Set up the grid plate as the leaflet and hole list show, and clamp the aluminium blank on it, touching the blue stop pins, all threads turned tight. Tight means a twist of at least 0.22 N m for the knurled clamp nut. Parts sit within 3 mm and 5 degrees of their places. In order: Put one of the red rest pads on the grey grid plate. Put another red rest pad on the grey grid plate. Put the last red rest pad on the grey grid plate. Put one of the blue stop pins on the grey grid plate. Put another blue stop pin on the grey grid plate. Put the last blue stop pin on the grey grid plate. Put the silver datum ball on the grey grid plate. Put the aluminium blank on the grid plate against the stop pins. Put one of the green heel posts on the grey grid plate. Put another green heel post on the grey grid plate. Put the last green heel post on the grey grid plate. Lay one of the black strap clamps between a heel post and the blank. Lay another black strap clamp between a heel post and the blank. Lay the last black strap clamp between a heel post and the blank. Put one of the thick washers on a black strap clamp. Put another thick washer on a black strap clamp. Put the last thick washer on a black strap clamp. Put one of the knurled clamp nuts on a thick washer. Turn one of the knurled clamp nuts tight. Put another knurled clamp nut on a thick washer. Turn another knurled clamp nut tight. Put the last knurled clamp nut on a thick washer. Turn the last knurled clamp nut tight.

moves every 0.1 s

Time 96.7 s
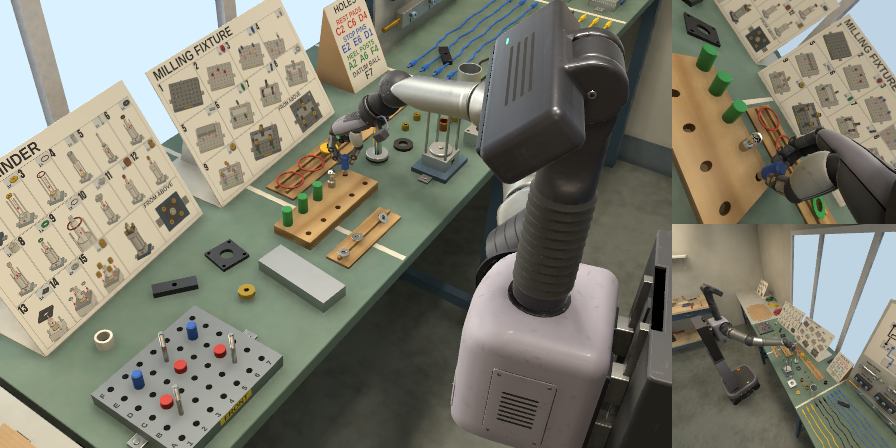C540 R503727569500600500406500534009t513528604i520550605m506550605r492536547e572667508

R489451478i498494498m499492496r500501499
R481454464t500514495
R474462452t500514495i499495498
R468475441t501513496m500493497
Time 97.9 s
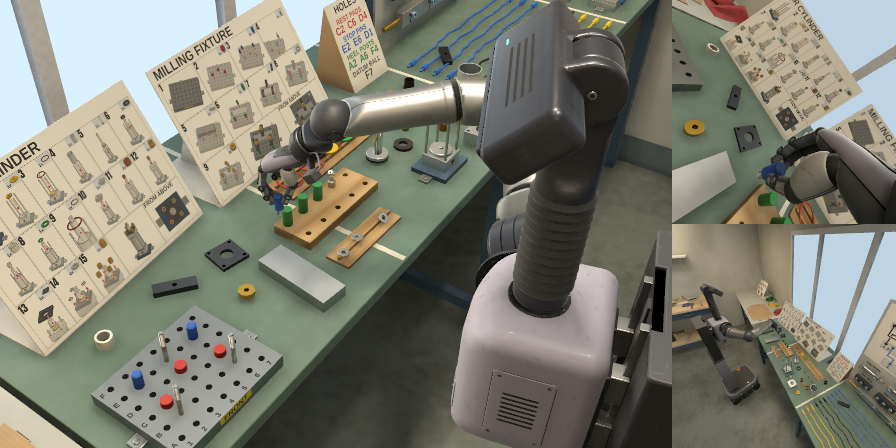C540 R472711511501600501406500535008t512528604i520550605m506550605r492537547e570658507

R462499428e453468491
R462499428
R462499429
R462499429t501517494i498493498m499490495
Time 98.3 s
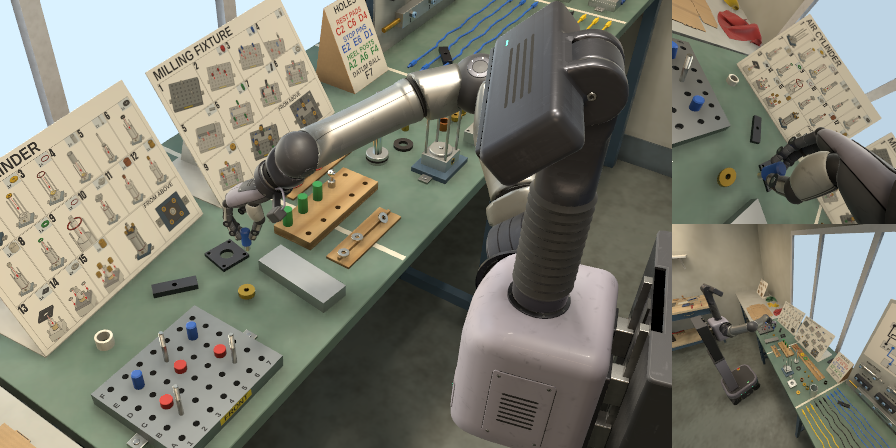C540 R458710485501600501406500535009t512528604i520550605m506550605r492537547e548644500

R462499428
R462499428e441484469
R462499428t501516494e443489465
R462499428t501515495i499494498m499491496e444493461
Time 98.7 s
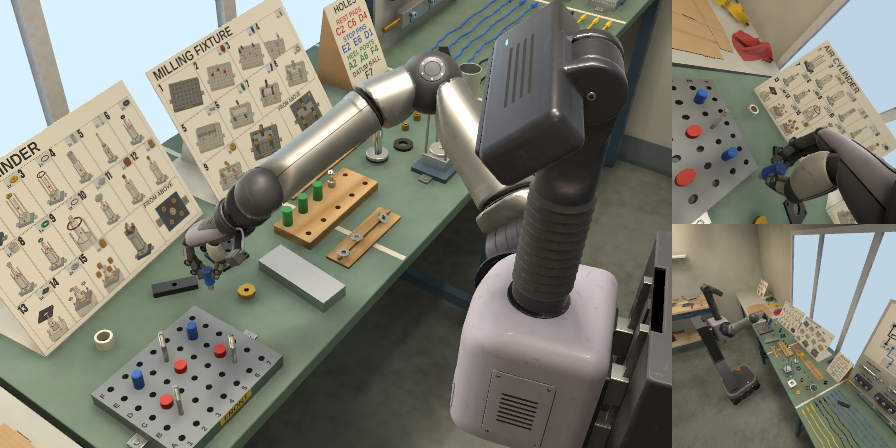C540 R447710464501600501406500535009t512528604i520550605m505550605r492537547e533640492

R462500428t501514495e446496456
R462503429e449501453
R463508430m500492496e451508451
R465517433
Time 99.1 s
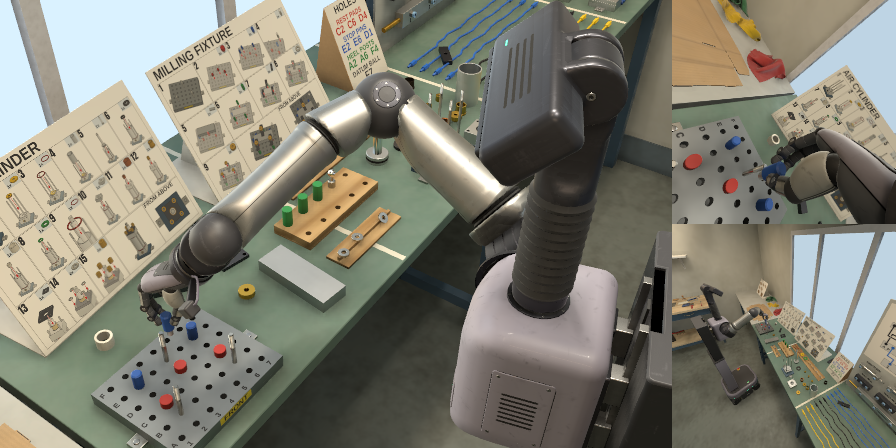C540 R434712441501600501406500535009t512528604i520550605m505549605r492537547e516640476

R467525437
R473531448
R480533461
R489529477
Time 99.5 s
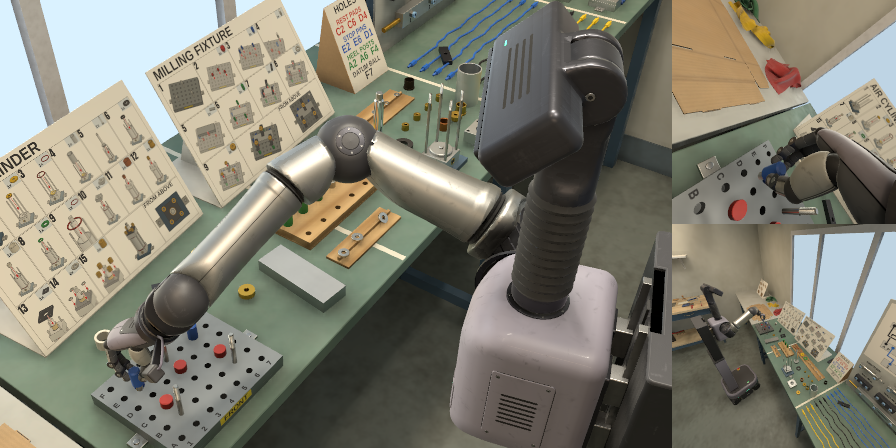C540 R426722424501600501406500535009t512528604i520550605m505549605r492537547e503647461

R495522489
R499513496
hold
hold
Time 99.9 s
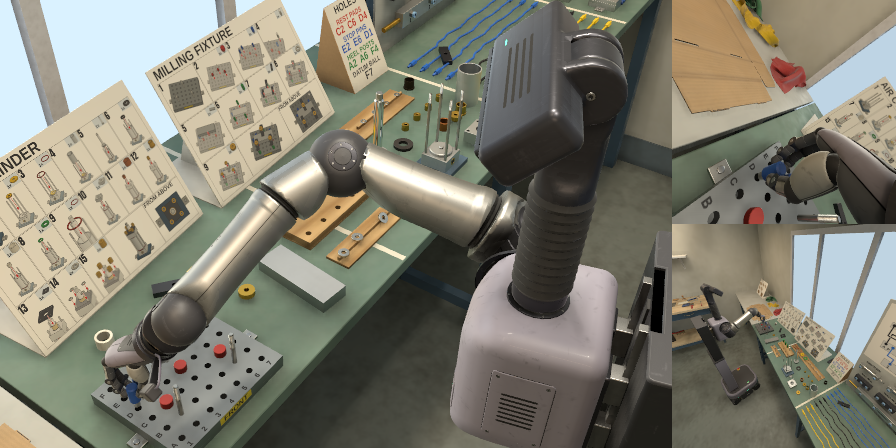C540 R425727423500600500406500535009t512528604i520550605m505549605r492537547e501651457

hold
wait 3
R501499499499500501500
Re501502504
R501500500500500502500
